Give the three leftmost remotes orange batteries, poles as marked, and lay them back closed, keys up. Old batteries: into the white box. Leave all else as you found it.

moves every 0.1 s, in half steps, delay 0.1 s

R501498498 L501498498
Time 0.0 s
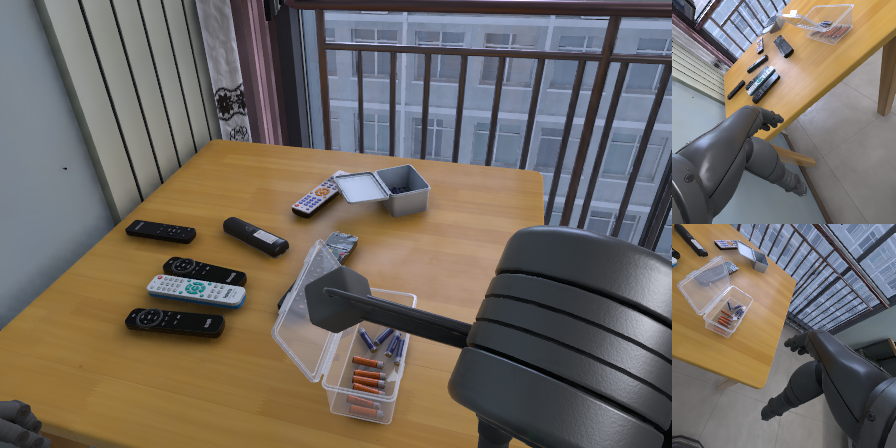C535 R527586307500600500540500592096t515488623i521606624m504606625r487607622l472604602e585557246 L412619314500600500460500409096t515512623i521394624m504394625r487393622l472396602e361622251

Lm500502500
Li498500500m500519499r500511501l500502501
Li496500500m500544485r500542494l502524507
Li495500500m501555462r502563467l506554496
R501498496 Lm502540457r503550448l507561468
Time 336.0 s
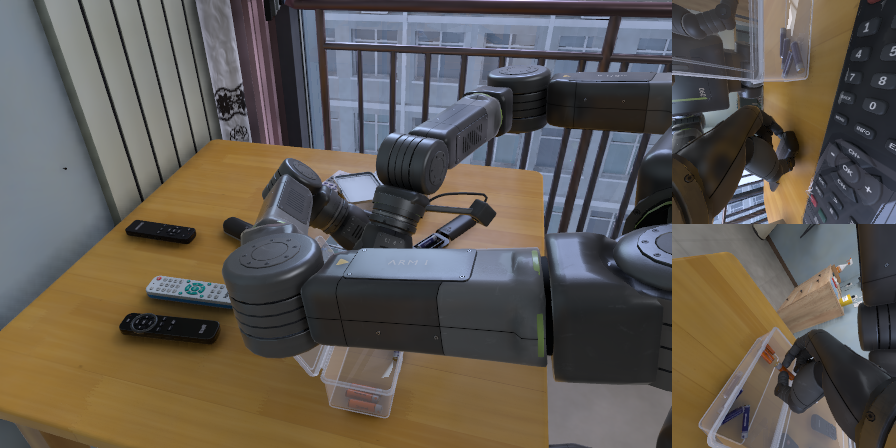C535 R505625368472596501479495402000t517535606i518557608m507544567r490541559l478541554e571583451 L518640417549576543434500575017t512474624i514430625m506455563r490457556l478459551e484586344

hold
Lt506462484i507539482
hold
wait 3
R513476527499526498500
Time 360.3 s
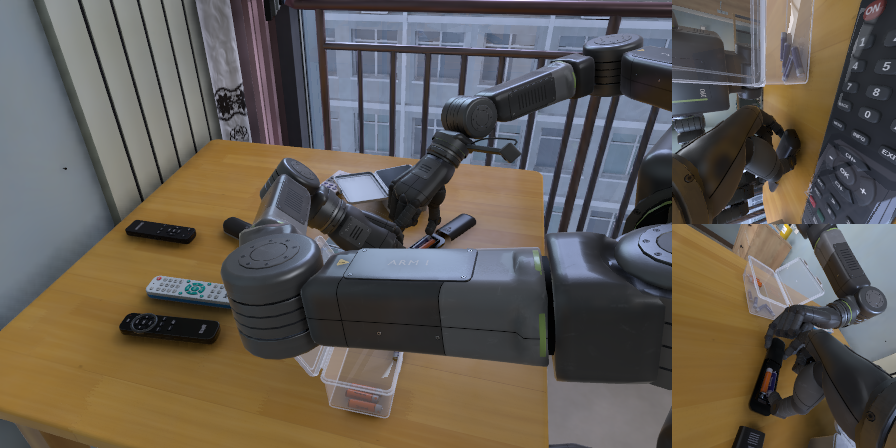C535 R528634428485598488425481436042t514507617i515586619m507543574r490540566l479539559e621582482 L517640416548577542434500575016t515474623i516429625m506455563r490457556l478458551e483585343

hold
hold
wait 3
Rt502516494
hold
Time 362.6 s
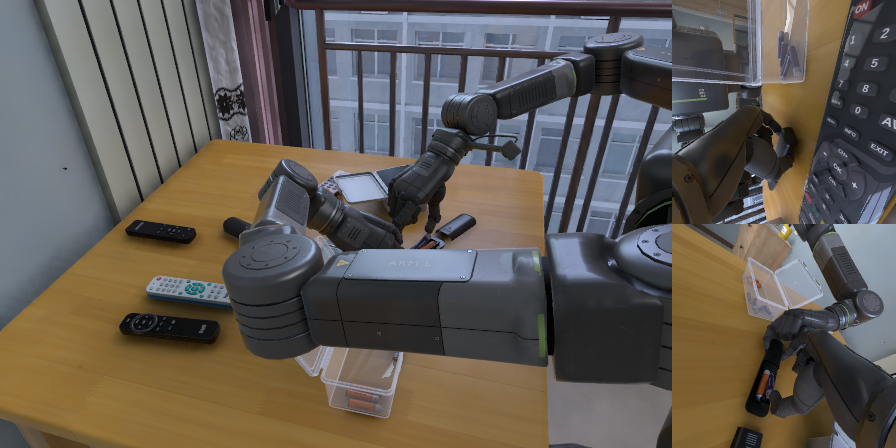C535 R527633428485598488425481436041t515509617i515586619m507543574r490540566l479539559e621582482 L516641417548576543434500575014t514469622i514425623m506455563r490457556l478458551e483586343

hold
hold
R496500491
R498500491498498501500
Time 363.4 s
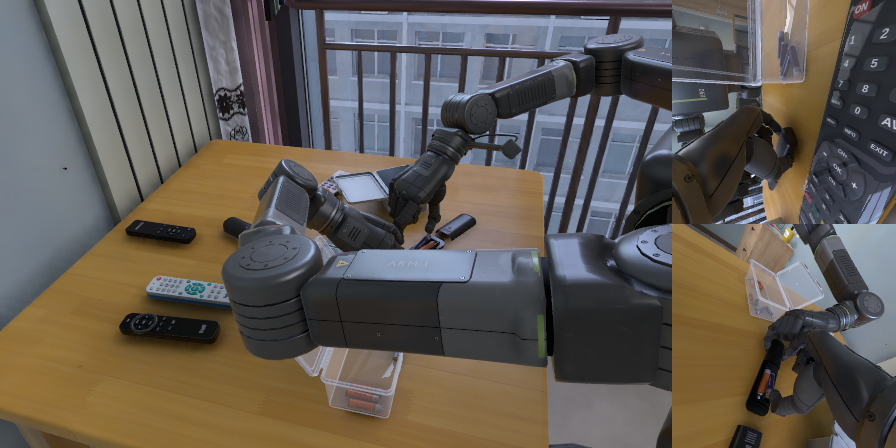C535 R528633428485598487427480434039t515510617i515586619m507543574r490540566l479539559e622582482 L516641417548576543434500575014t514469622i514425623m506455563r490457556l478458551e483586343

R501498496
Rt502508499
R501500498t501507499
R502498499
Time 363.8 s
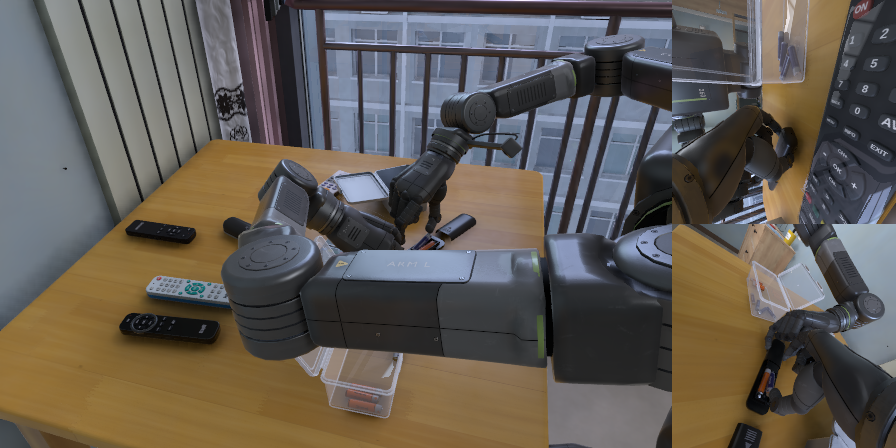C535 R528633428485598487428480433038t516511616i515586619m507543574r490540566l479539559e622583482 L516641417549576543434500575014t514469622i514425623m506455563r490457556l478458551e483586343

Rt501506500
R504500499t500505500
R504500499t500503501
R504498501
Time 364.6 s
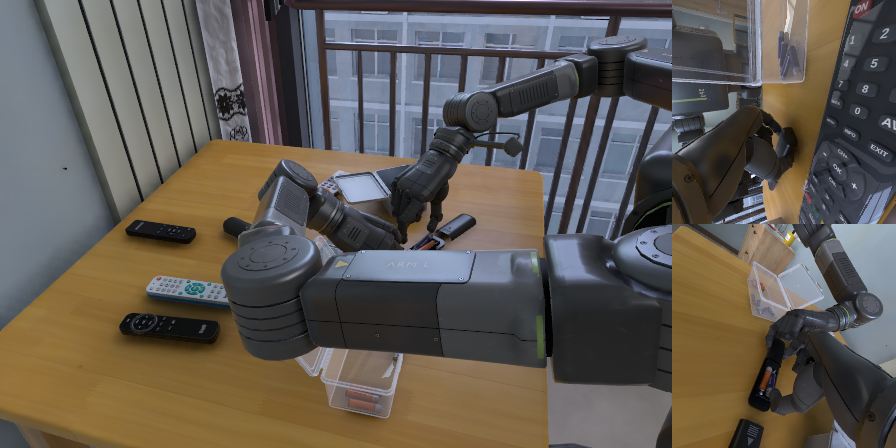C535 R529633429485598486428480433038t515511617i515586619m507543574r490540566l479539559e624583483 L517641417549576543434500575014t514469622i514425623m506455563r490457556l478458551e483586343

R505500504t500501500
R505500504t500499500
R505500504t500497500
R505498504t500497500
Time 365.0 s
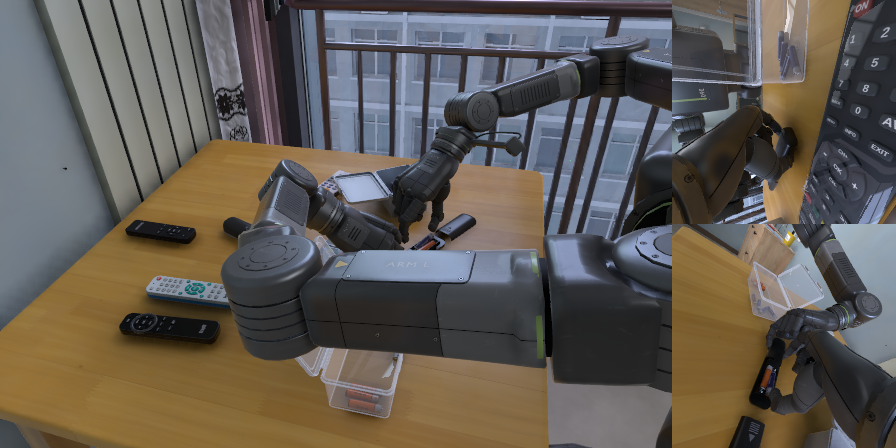C535 R530633430485598486428480433038t515511617i515586619m507543574r490540566l479539559e625583483 L517641417549576543434500575014t514469622i514425623m506455563r490457556l478458551e483586343

hold
hold
Rt500499500
hold
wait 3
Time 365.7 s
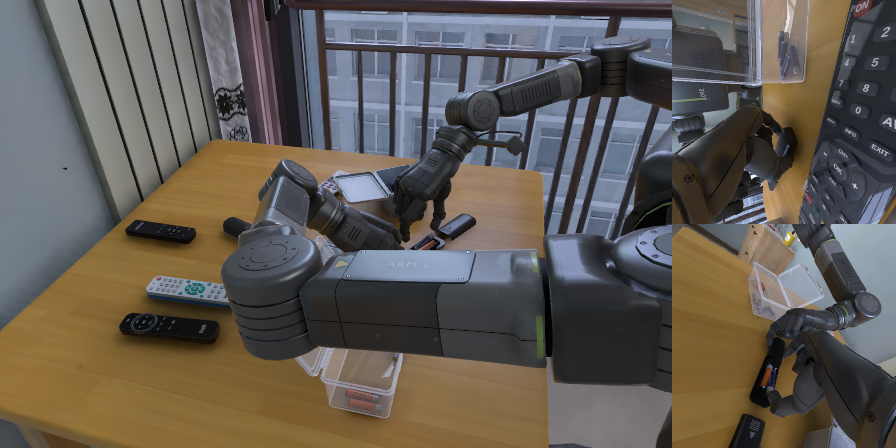C535 R530633430485598486428480433041t515508617i515586619m507543574r490540566l479539559e625583483 L517641417549576543434500575014t514469622i514425623m506455563r490457556l478458551e483586343

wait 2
R505492504500494500500
R509484507502484501500t500502497i500497496
R509488507504472501500t501508489i501492489
R505496504504462501500t501511490i501489490
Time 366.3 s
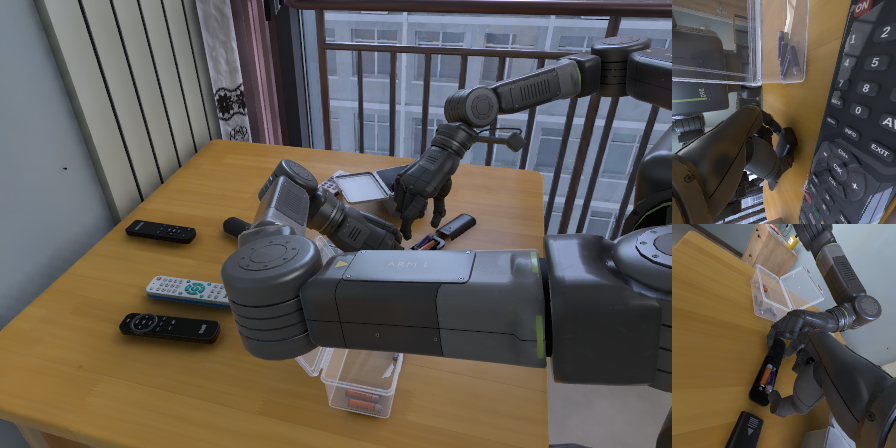C535 R531631431485598486432480430040t515509617i515585618m507543574r490540566l479539559e625583483 L517641417549576543434500575014t514469622i514425623m506455563r490457556l478458551e483586343

R503502503506456502500t501510493i501490494e465508492
R503504503506454502500t501509498i501490499
R504502501506454502500t501510499i501489500
R506504502506454502500i501495500
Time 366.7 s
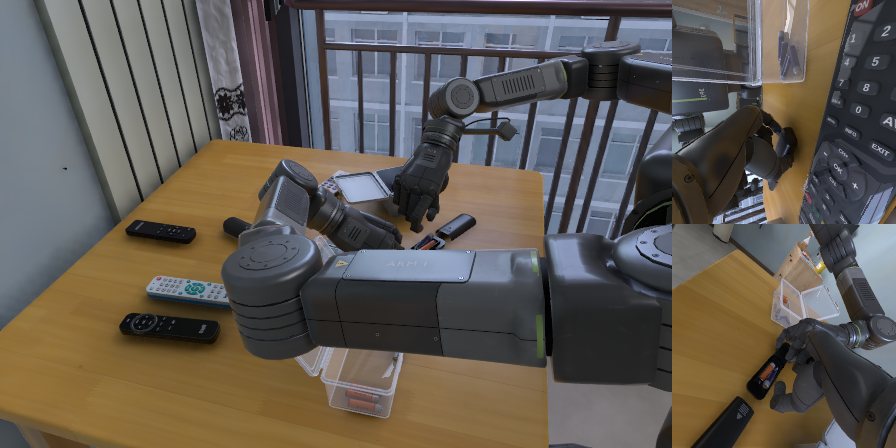C535 R532631431489598486455482412021t517522607i517571608m507543574r490540566l479539559e619585481 L517641417549576543434500575014t514469622i514425623m506455563r490457556l478458551e483586343

R506502502507456504500t501505500i501495500
R506504502507456504500t500505500i500496500
R506504502505454504500t500497499i501495498e458496486
R504504501505454504500t501508495i503486493m500500498r500500498l500501498
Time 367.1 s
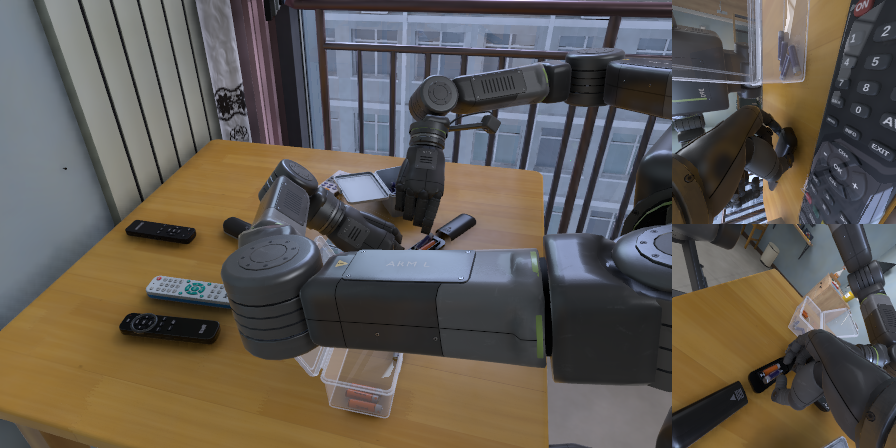C535 R532632432491599487485486402008t518530607i518563608m507543574r490540566l479539559e612586479 L517641417549576543434500575014t514469622i514425623m506455563r490457556l478458551e483586343

R503502503505456505500t500501500i500499500m500500501r499500500l500500501
R505502504505456505500i499503502r500500501l500500501
R505502504503454505500t500498502r500500501
R506504502503454505500i499503501
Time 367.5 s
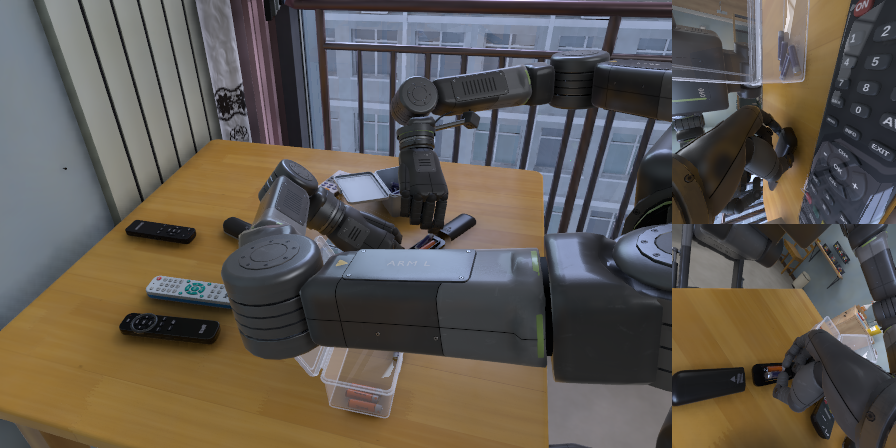C535 R533633432491599488517489402003t518533606i519558607m507543574r490540566l479539559e604586476 L517641417549576543434500575014t514469622i514425623m506455563r490457556l478458551e484586343

R506504502503454505500e465492484
R505504504504454507500
R505502504502454507500
R505502504502458507500
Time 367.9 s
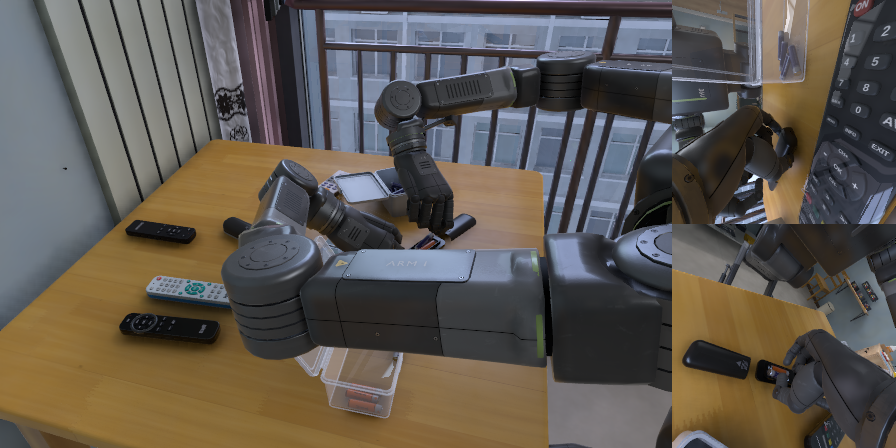C535 R534634432491599487552493415005t518532606i518561608m507543575r490540566l479539560e596585472 L517641417549576543434500575014t514469622i514425623m506455563r490457556l478458551e484586343

R506500502501474504500
R504500501
R504500501500498500500
hold
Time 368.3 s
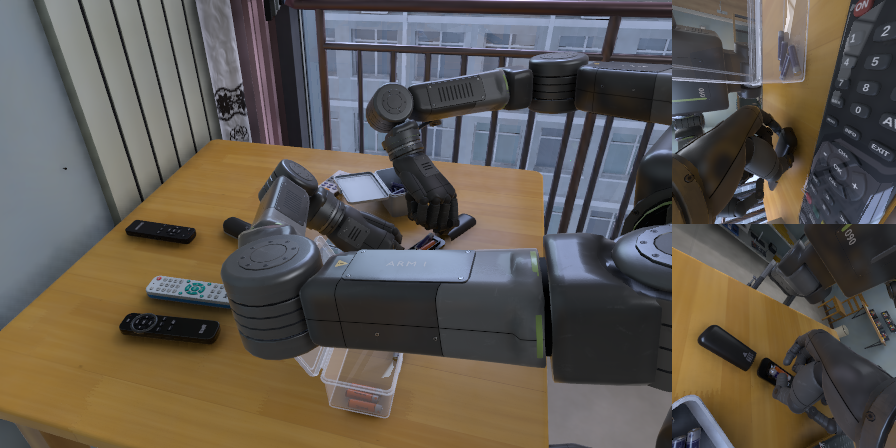C535 R534635433491599486565495424005t518532606i518561608m507543575r490540566l479539560e594585471 L517641417549576543434500575014t514469622i514425623m506455563r490457556l478458551e484586343

hold
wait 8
R504514501500502500500
R506528502
R506532502500502500500
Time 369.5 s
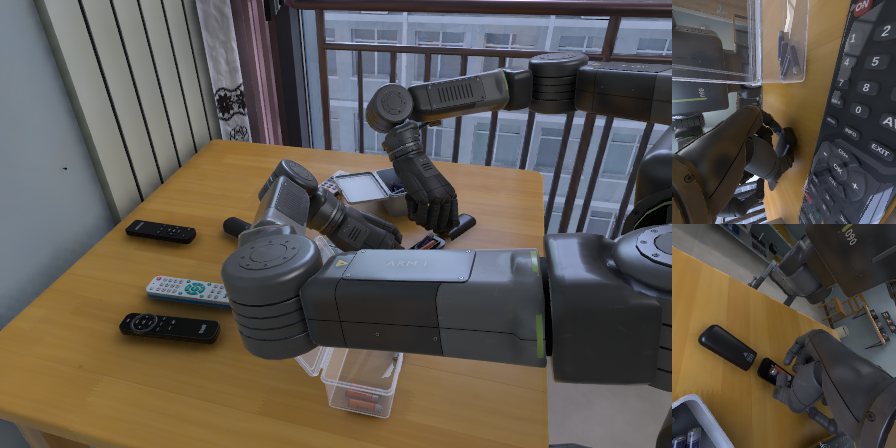C535 R534637433491599486565495424005t518532606i518561608m507543575r490540566l479539560e594587471 L517641417549576543434500575014t514469622i514425623m506455563r490457556l478458551e484586343

R504522501500502500500
R502510501
hold
R502500501
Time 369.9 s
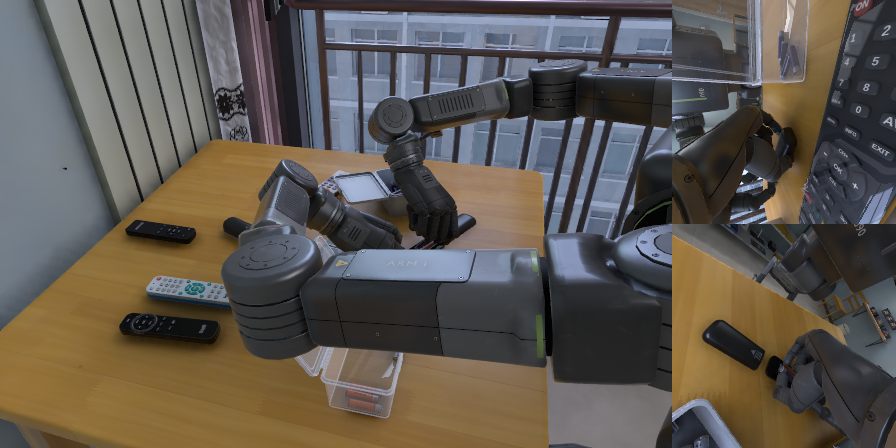C535 R535640433491599486564495423005t518532606i518561607m507543575r490540566l479539560e594588471 L517641417549576543434500575014t514469622i514425623m506455563r490457556l478458551e484586343

Rt500505501i501496501
hold
Ri500495500
Rt500500499i500495500
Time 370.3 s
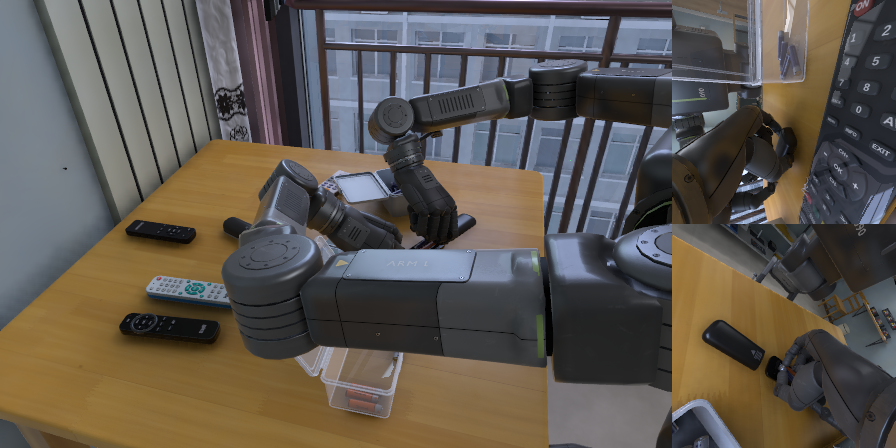C535 R535640433491599486564495423000t518536607i519558608m507543575r490540566l479539560e594588471 L517641417549576543434500575014t514469622i514425623m506455563r490457556l478458551e484586344

Rt500499498i500499499m500500499
Rt500501497i500497498m500500497r500500497l501500498
hold
Rt500503499m500500497r500500497l501500497
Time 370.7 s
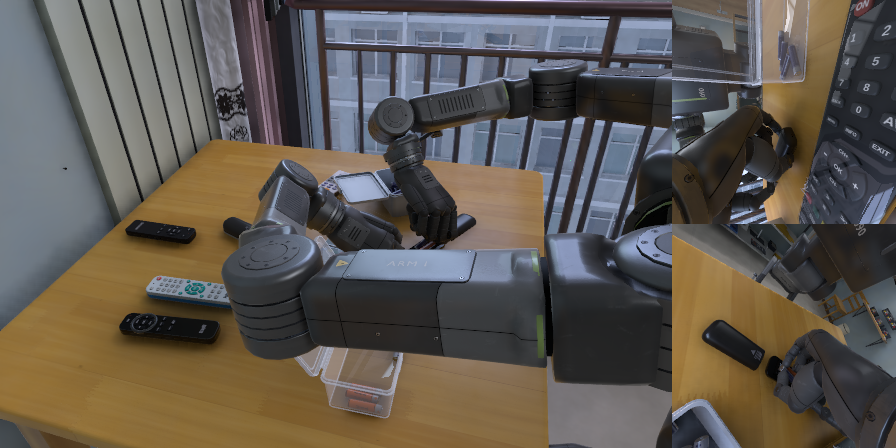C535 R535641433491599486564495423000t518535605i519557607m507543573r490540565l479539559e594588471 L517641417549576543434500575014t514469622i514425623m506455563r490457556l478458551e484586344

R502500501i500497499m500500497r500500497l501500497
Rm500500497r500500497
Rm500500497r500500497l500500498
Rt501505499i501496499m500500497r500501497l500501498
R502494501t501508497i501492497m500500497
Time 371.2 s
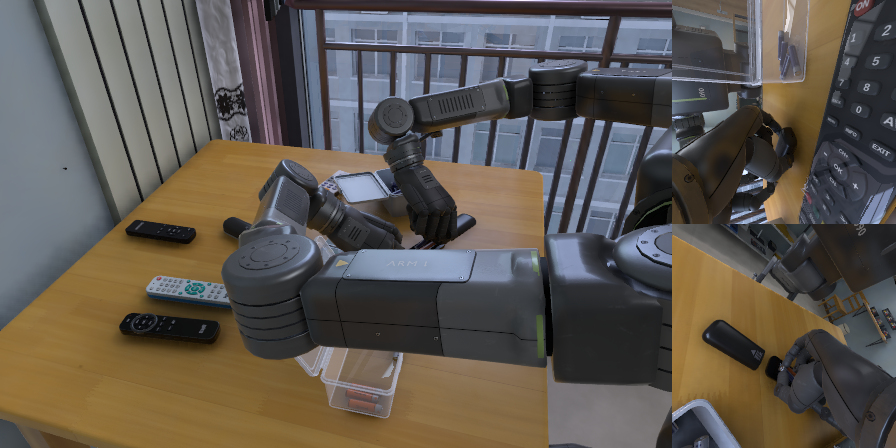C535 R535641433491599486564495423000t518535606i519557607m507544569r490540561l479539555e594588471 L517641417549576543434500575014t514469622i514425623m506455563r490457556l478458551e484586344

R502486501t501511495i502490495m500500497r500501498l500501498e498488501
R502482501t501511494i502490494r500501498e497484503
R502476501t501513493i502489493m500501498l500501498
R502464501
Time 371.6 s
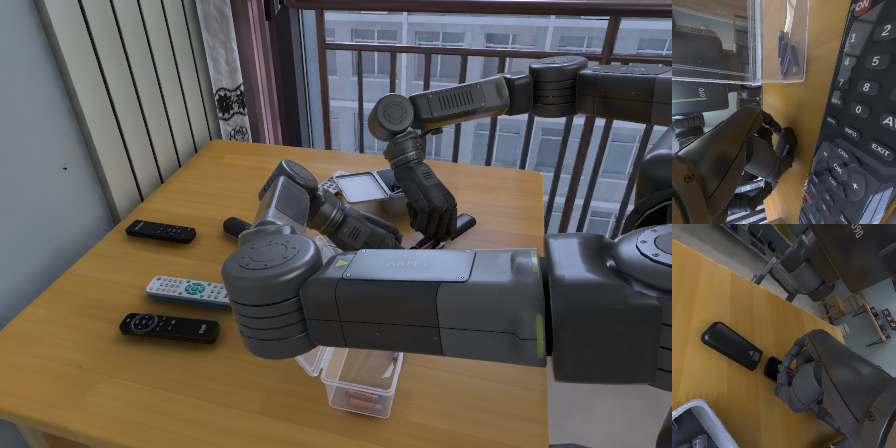C535 R535638433491599486564495423000t518535607i519556608m507544565r490541558l479540552e594586471 L517641417549576543434500575014t514469622i514425623m506455563r490457556l478458551e483586343

R500448508500502500500m500501498r499501499l500501499
R495438532499510502500t502511494
R492436558498518501500
R489438578498526501500r500501499
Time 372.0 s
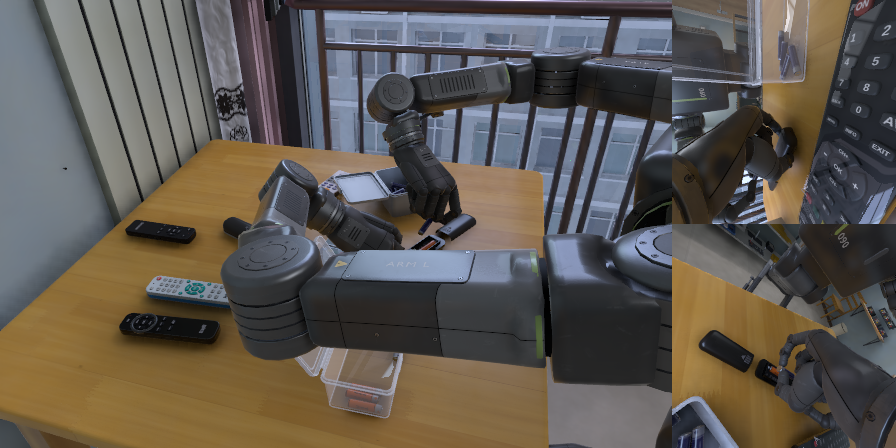C535 R534628437490599486561495421000t517536606i524555608m507545563r490542557l478542551e596581473 L517641417549576543434500575014t514469622i514425623m506455563r490457556l478458551e483586343

R487446586498528501500e514468510
R485466591497530503500e511476507
R484490595497530503500e505490504
R483512599497534503500t503512493i497489493e500502500
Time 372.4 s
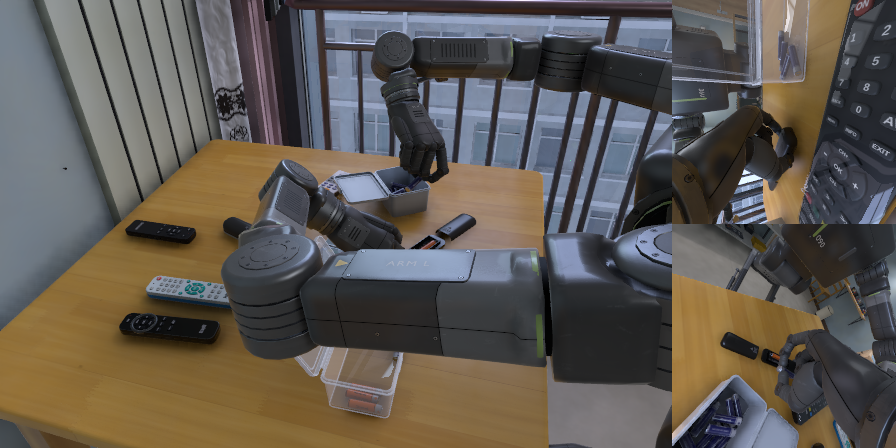C535 R531619452487598486546494411000t517536607i524555608m507545563r490543556l478542551e598576475 L517641417549576543434500575014t514469622i514425623m506455563r490457556l478458551e484586343

R485522593497532503500
R491518562499520502500
Rt501512493
Ri501492497 Lt508457475i511554473
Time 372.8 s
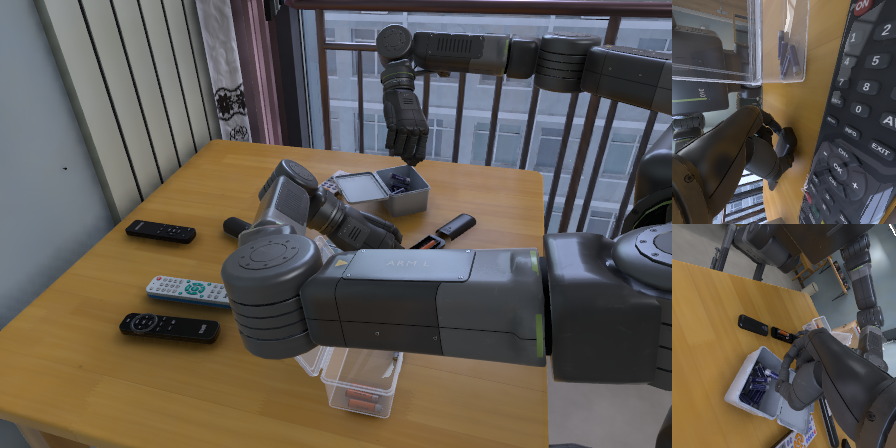C535 R527622470482598487527492404000t518540604i520551605m507545563r490543556l478542551e597577474 L517641417549576543434500575014t514469622i514425623m506455563r490457556l478458551e483586343

hold
Ri501492496
Rt501510495i501492495
L502498501500500500500
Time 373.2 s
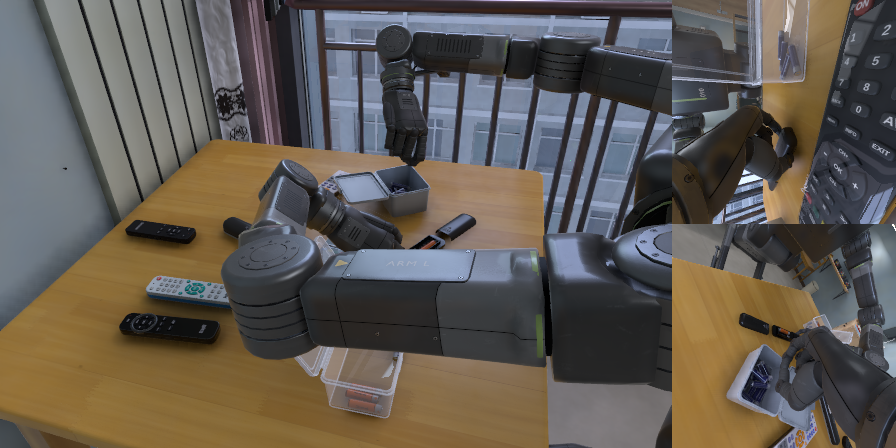C535 R527622470482598488527493404000t518540605i521550606m507545563r490543556l478542551e597577474 L517641417549576543434500575014t514469622i514425623m506455563r490457556l478458551e484586343

Ri501491495
Ri502492495
Rt502510494
Lt507459477i511556472
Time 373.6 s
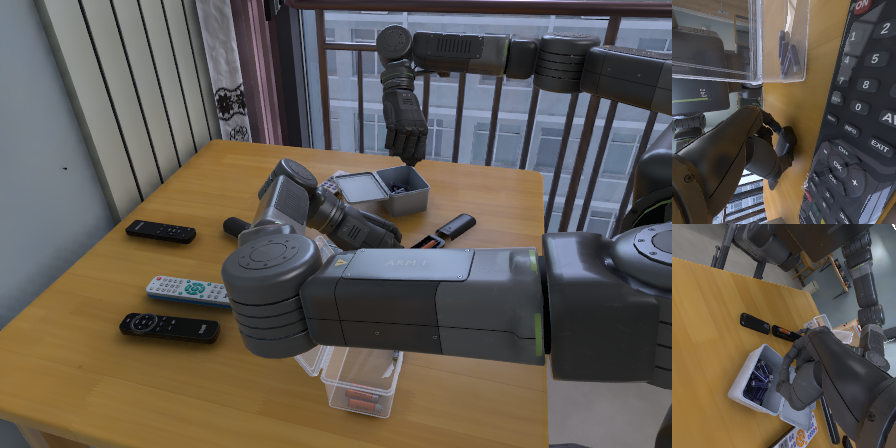C535 R527622470482598488527493404000t517540605i519550607m507545563r490543556l478542551e598577475 L517641417549576543434500575013t514468622i514423623m506455563r490457556l478458551e483586343

R502498499t502509494
R502468499t502504501i501498502m500500501r500500501l500500501 L502504499
R502424499t501485514i497518516m499500504r500499502l501498503 L502508499499500502500
R502398492t498464518i495540519m499500507r500498506l501497505 L502510499
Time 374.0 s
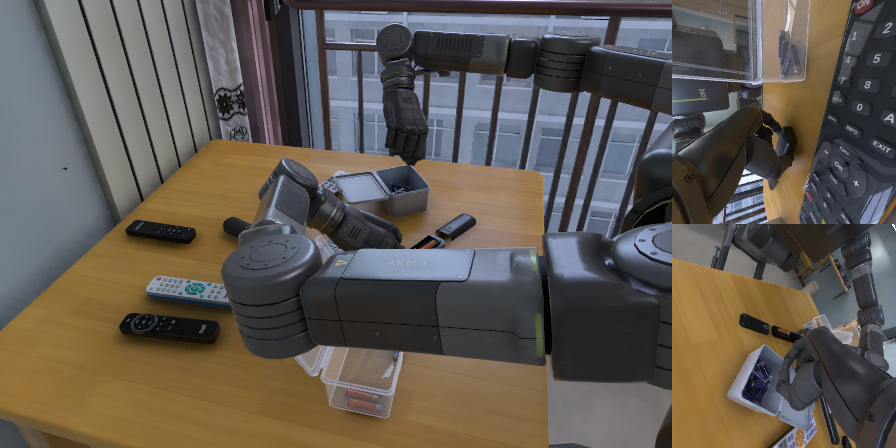C535 R527618470482598488527493404000t518540607i520551609m507545563r490543557l478542552e598574475 L517641417549576543434500575013t514467622i514423623m506455563r490457556l478458551e483586343

R502402484500502500500t499457514i496542513m500498508l500499504e496452499
R504424464501504498500t498469505i498529502m500499508l500499503
R508452442501508498500t498486500i500512499r500500502
R511482416501510496500r500500502l501500502
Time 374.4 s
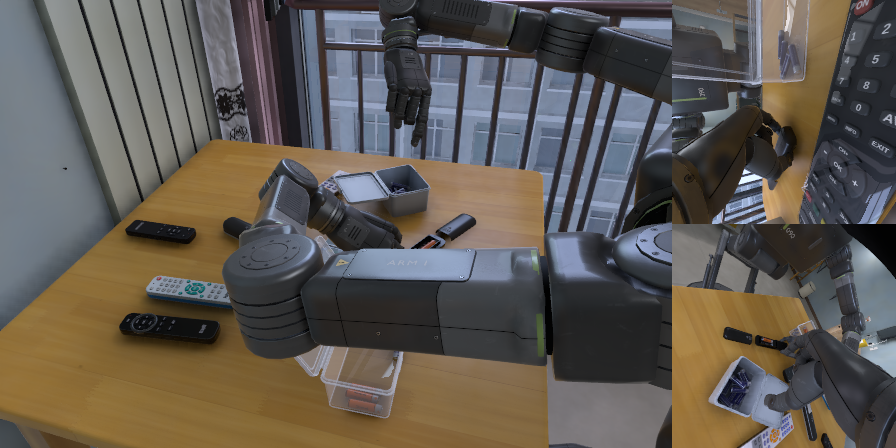C535 R528601467482598488526493404054t517499625i515594626m506543572r490541562l478539556e598567475 L517641417548576543434500575013t514467622i514423623m506455563r490457556l478458551e484586343

R513500398503514497500i500501500r500500502l501500502
R514510388503514497500i500499500r500500502e526510511
R512514387501514498500t500501500r500500502l500500502e521506508
R510514389501514498500i500499500
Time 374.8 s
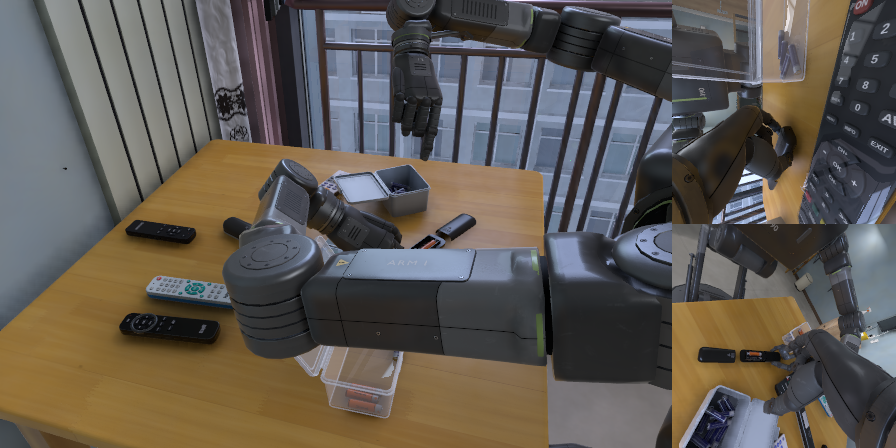C535 R530600445484598493516495401060t515495624i515598626m506544574r490541565l479539559e605568478 L517641417549576543434500575013t513467622i514423623m506455563r490457556l478458551e484586344

R508516394501514496500
R504514402501512496500
R499514406501512498500
R493516411501512498500e472496488
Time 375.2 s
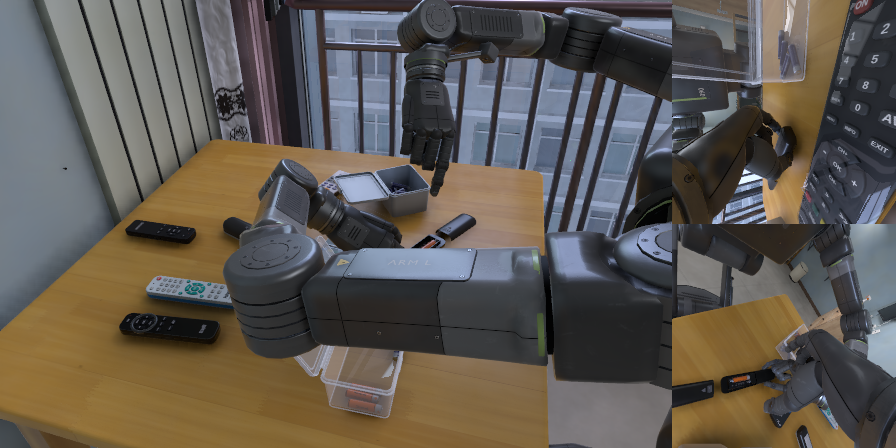C535 R532603427485599495508496400059t515496624i515597625m506544574r490541566l479539560e604569478 L517641417549576543434500575013t513467622i514423623m506455563r490457556l478458551e484586344

R491516419501512498500
R485516427501510498500
R481516433501508498500
R478516438501508498500
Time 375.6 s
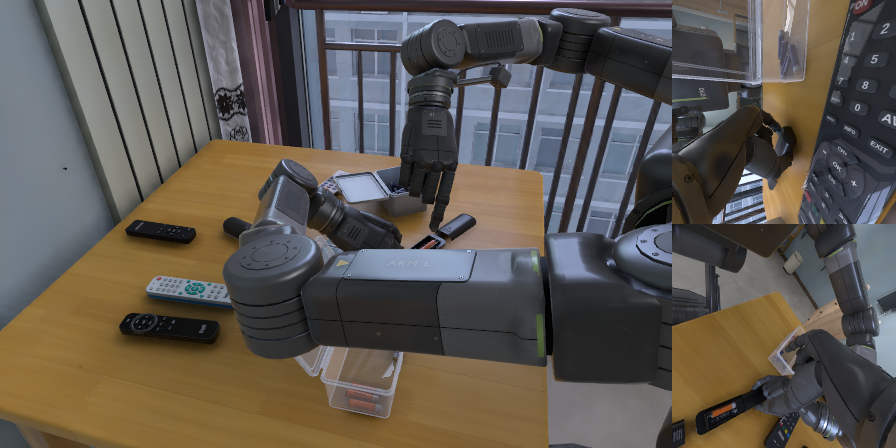C535 R529607408487599497499497400059t515496624i515597625m506544574r490541566l479539560e595569474 L517641417549576543434500575013t513467622i514423623m506455563r490457556l478458551e484586344

R474516443501508498500e459496474
R471518446501508498500e458496472
R471518446501508498500e457498469
R473518449500508500500e458502470
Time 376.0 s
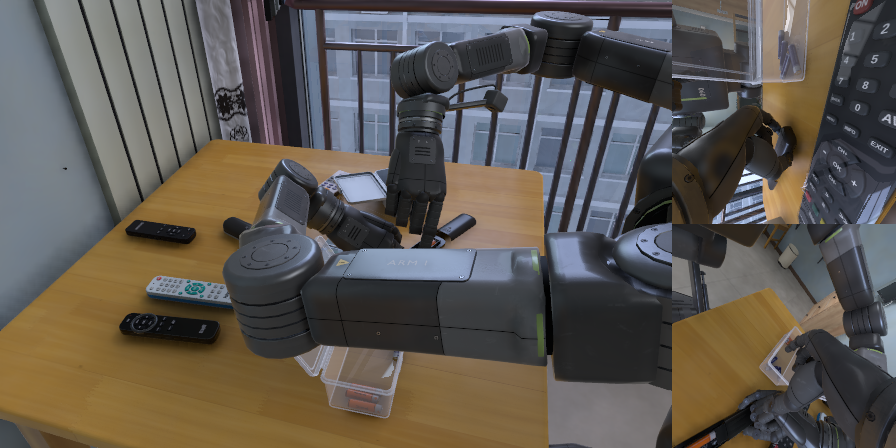C535 R524610398489599499494498400059t515496624i515597625m506544575r490541566l479539560e589568469 L517641417549576543434500575013t513467622i514423623m506455563r490457556l478458551e484586344

R473516449500508500500e461500469
R471516448501508498500
R471514448501508498500
R473516449501508498500
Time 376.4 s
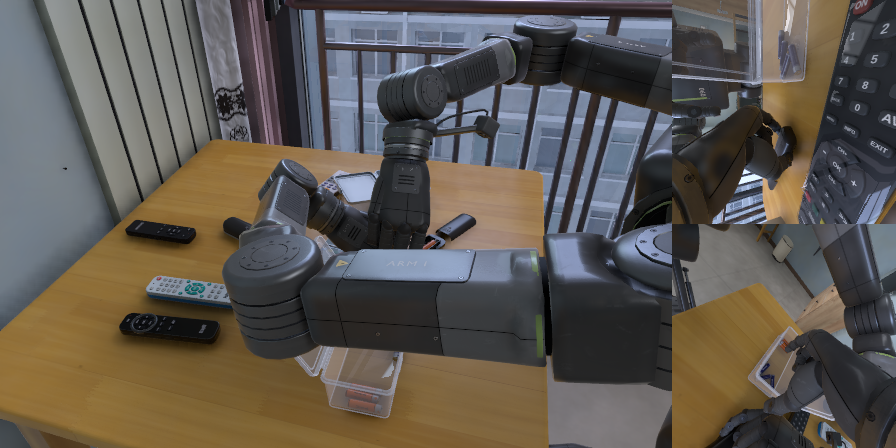C535 R517615386491600500488499401059t515496624i515597625m506544575r490541566l479539560e578568460 L517641417549576543434500575013t513467622i514423623m506455563r490457556l478458551e484586344

R473516447500508500500
R471518448500508500500
R471518446500508500500e463500455
R473516449501508498500e465498453
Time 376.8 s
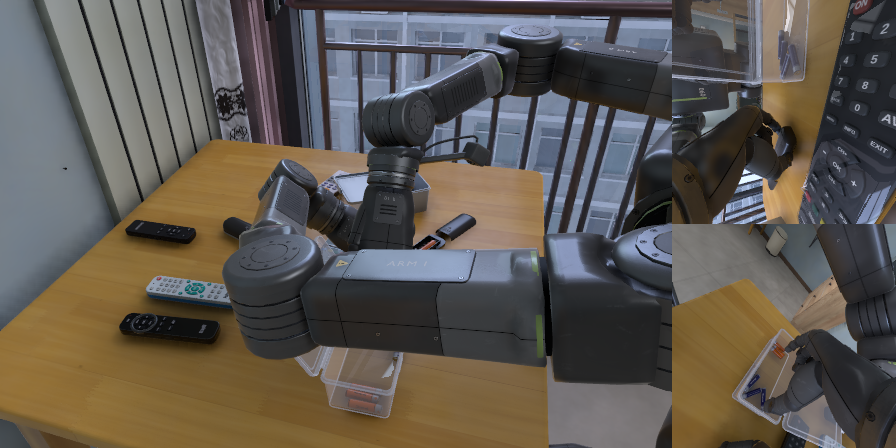C535 R512618376492600500483499402059t515496624i515597625m506544575r490541566l479539560e572569454 L517641417549576543434500575013t513467622i514423623m506455563r490457556l478458551e484586344

R473514449501508498500e467500454
R481510464
R492506483
hold
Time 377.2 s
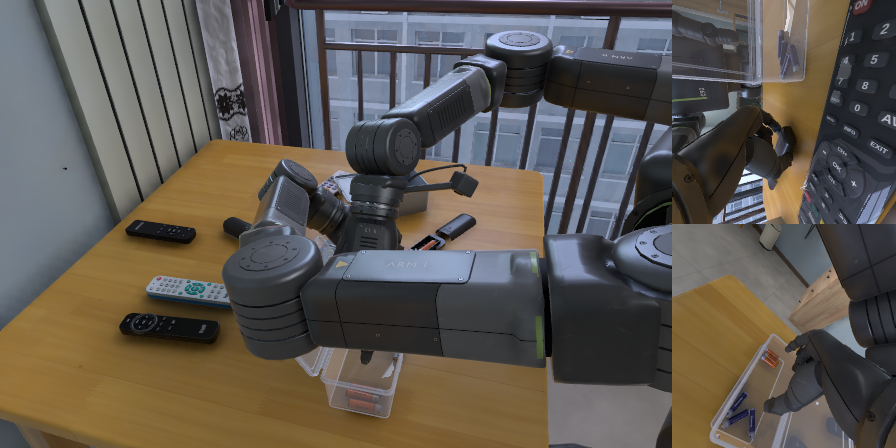C535 R506622366494600501478500402059t515496624i515597625m506544575r490541566l479539560e566569445 L517641417549576543434500575013t513467622i514423623m506455563r490457556l478458551e484586344

hold
hold
hold
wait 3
R506512502508500510500e501504502
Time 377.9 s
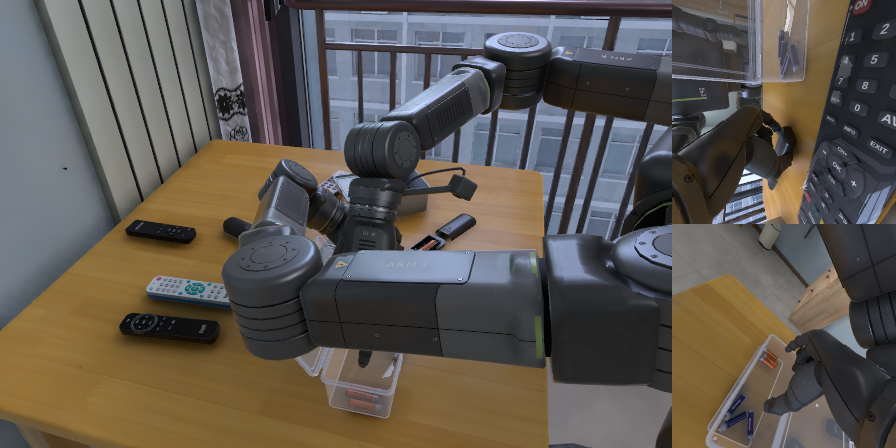C535 R506622366493600501478500402059t515496624i515597625m506544575r490541566l479539560e566569445 L517641417549576543434500575013t513467622i514423623m506455563r490457556l478458551e484586344

R510526503516500519500e505510505
R512534503520498524500e505516505
R510536503518498524500e503522505
R505542504512498516500e501538502
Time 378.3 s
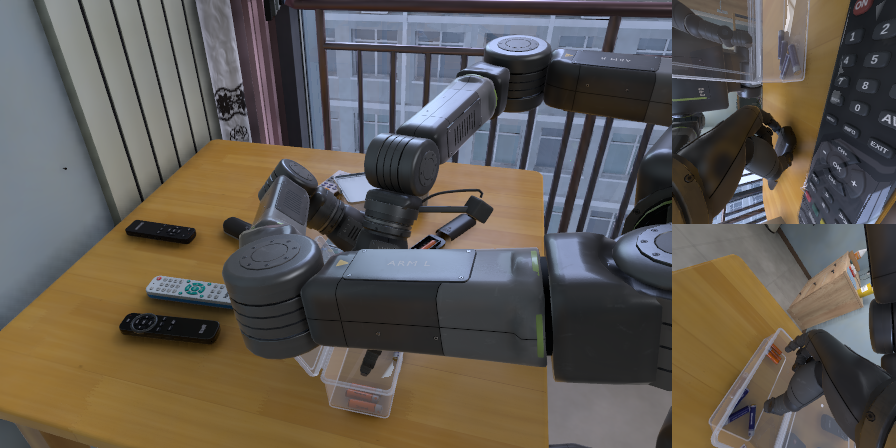C535 R507627367481597512478507403059t515496624i515597625m506544575r490541566l479539560e566571446 L517641417549576543434500575013t513467622i514423623m506455563r490457556l478458551e484586344

R503542503506500508500e502550499
R502534501e503548497
R504520501e504536499
R504510507e507528504
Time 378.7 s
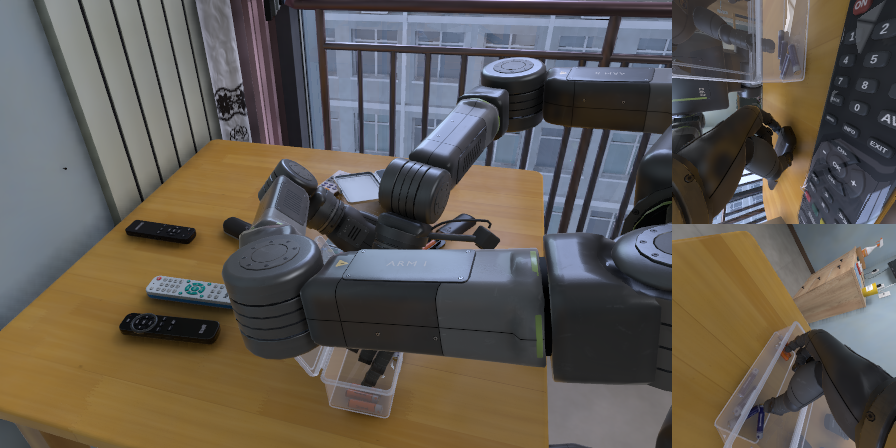C535 R507635367475596516478510403059t515496624i515597625m506544575r490541566l479539560e567581446 L517641417549576543434500575013t513467622i514423623m506455563r490457556l478458551e484586344

R506502516e511522511
R509502521
R509500521
R507500521
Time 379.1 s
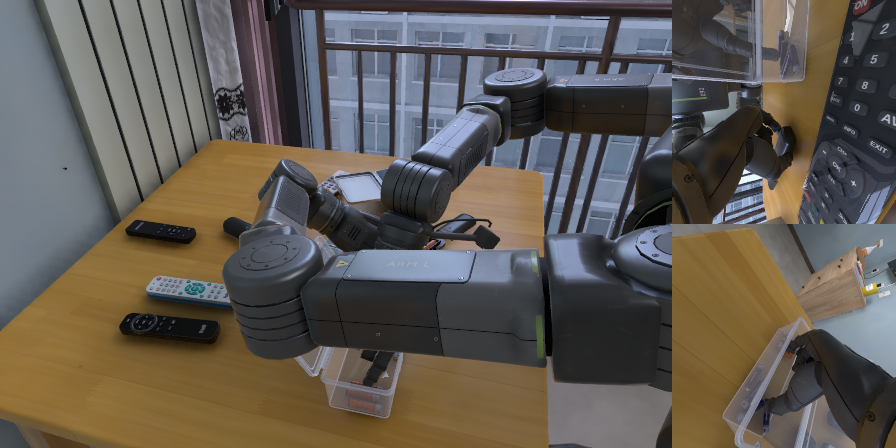C535 R508636370475596515478510403059t515496624i515598625m506544575r490541566l479539560e569584448 L517641417549576543434500575013t513467622i514423623m506455563r490457556l478458551e484586344

R507502519
R504496507i501497500
R500490492
R493490473
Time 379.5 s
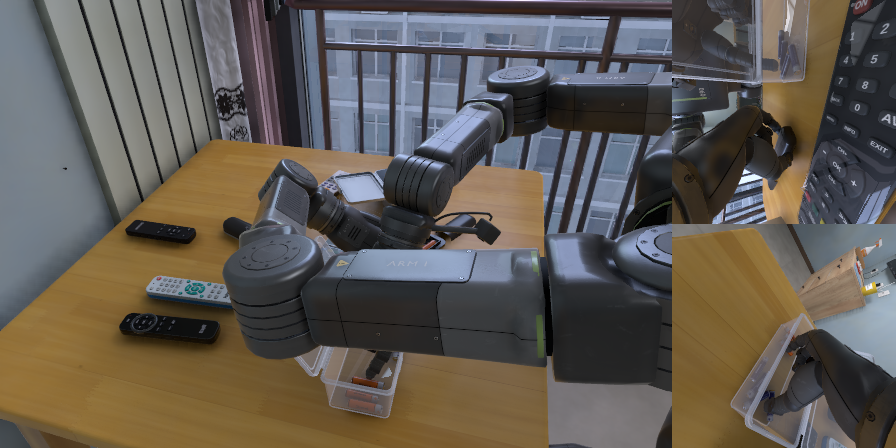C535 R508636373475596515478510403058t515496624i515596625m506544575r490541566l479539560e571584451 L517641417549576543434500575013t513467622i514423623m506455563r490457556l478458551e484586344

R491498466i500501500
R494508476
R500514494
R506512508
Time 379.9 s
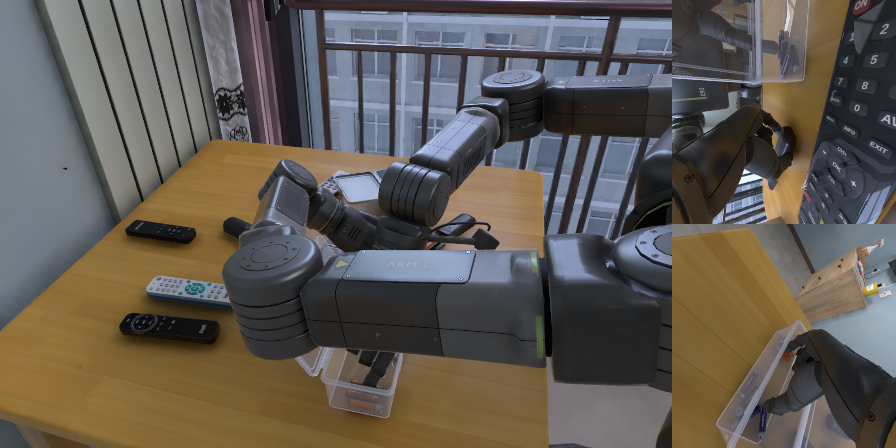C535 R507636368476596516478510403059t515496624i515597625m506544575r490541566l479539560e568584446 L517641417549576543434500575013t513467622i514423623m506455563r490457556l478458551e484586344

R508504517
R509502519
R507498519i500498501
R504486509
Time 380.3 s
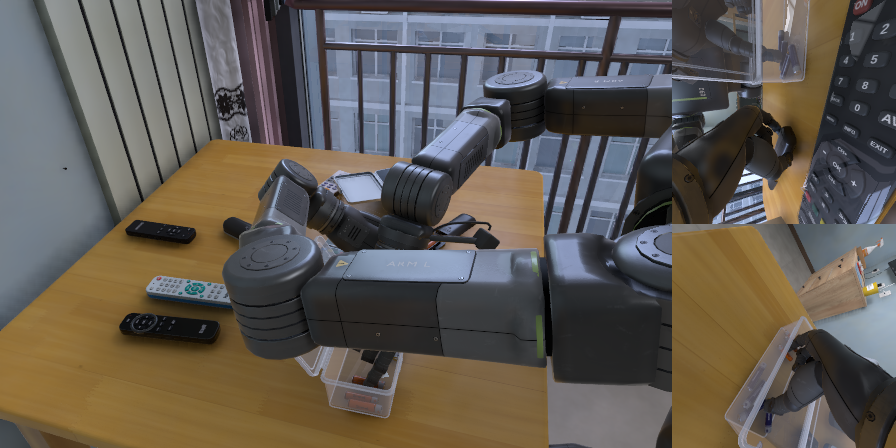C535 R508637371475596515478510403059t515496624i515598625m506544575r490541566l479539560e569585448 L517641417549576543434500575013t513467622i514423623m506455563r490457556l478458551e484586344

R501470498t500504500i500495500
R502462494t500508499i500491496
R501462496t500511494i500489491
R501474498499500498500t501513486i501488484
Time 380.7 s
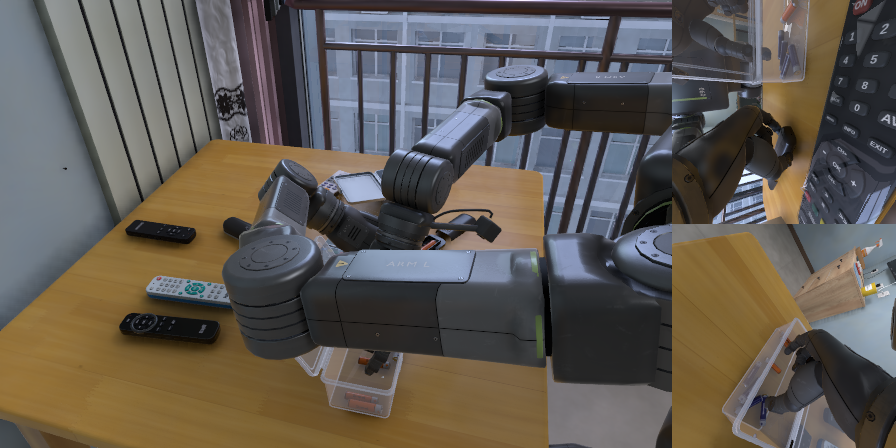C535 R508632371475596516478510403049t515503624i515589623m506544575r490541566l479539560e569583449 L517641417549576543434500575013t513467622i514423623m506455563r490457556l478458551e484586344

R501488498497500495500t501511484i501489486
Rt501509489i501490492
Rt501511495i501490498
Rt501510498i501489499
